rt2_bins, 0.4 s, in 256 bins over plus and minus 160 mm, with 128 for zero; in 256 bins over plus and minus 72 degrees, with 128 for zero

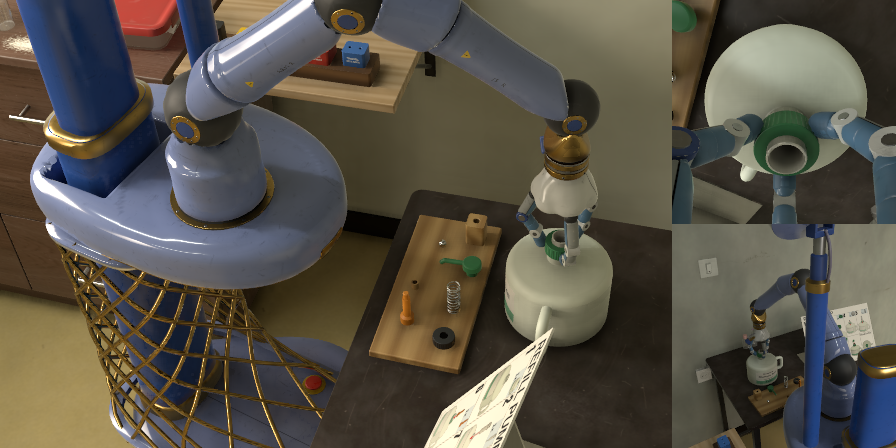R 540 170 147, 1 -1 -100, 99 16 0, 39, tips 0 -25 146, 25 14 146, -24 15 146. Base. Camera 932 -885 1328, -42 56 -71, 85 53 -9

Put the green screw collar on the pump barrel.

0 128 128 128 129 128 44 212 128 128 128 128 128 128 128 128 128 128 128 128
